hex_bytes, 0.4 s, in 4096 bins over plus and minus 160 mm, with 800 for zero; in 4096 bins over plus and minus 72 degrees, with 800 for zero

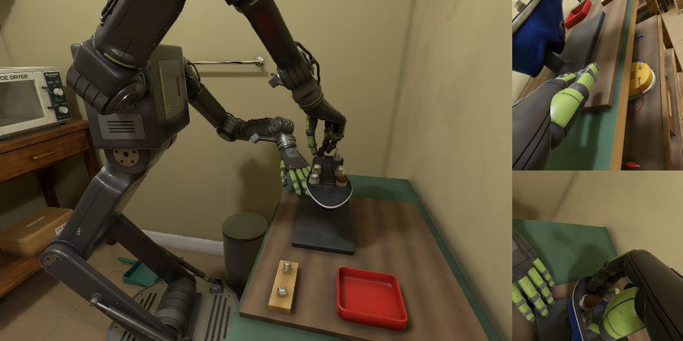R 164 225 692, 0 100 0, 85 0 52, 24, tips 15 27 124, 24 67 125, 7 66 125, -10 40 66, -22 39 59. L 106 404 804, 4 99 -15, -26 16 95, 29, tips 56 -104 74, 26 -141 100, 4 -154 102, -18 -145 97, -40 -123 85. Base. Camera 400, -1 38 93, 100 2 0

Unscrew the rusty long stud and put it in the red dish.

8068057FE804808A64BE7800800800800800800800800800800800800800800800800800800800800800DBE800800800800800800800800800800800800800800800800800800
